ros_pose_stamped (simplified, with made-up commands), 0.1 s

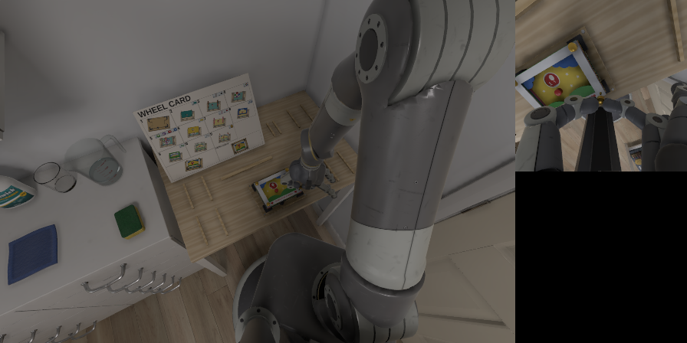R 387 154 72, 0 0 -100, 29 -96 0, 5, tips 0 -16 158, 30 116 164, 0 13 160, -30 116 164. Base. Head 20 62. Camera 0 179 860, 44 16 -88, 35 -94 0
pose: {position: {x: 0.3866, y: 0.1541, z: 0.0719}, orientation: {x: 0.989, y: 0.145, z: 0.001, w: 0.001}}
gripper: {position: 0.0055}
thumb: {thumb_x: 0.0000, thumb_y: -0.0161, thumb_z: 0.1580}
index: {index_x: 0.0303, index_y: 0.1157, index_z: 0.1639}
middle: {middle_x: 0.0000, middle_y: 0.0127, middle_z: 0.1601}
ring: {ring_x: -0.0303, ring_y: 0.1157, ring_z: 0.1639}
base: {forward: 0.0000, left: 0.0000, turn_left: 0.000}
head: {pan: 0.354, tilt: 1.085}

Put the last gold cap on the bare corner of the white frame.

pose: {position: {x: 0.3867, y: 0.1543, z: 0.0638}, orientation: {x: 0.989, y: 0.145, z: 0.002, w: 0.002}}
gripper: {position: 0.0016}
thumb: {thumb_x: 0.0000, thumb_y: -0.0154, thumb_z: 0.1570}
index: {index_x: 0.0303, index_y: 0.1158, index_z: 0.1639}
middle: {middle_x: 0.0000, middle_y: 0.0103, middle_z: 0.1592}
ring: {ring_x: -0.0303, ring_y: 0.1158, ring_z: 0.1638}
base: {forward: -0.0001, left: 0.0000, turn_left: 0.000}
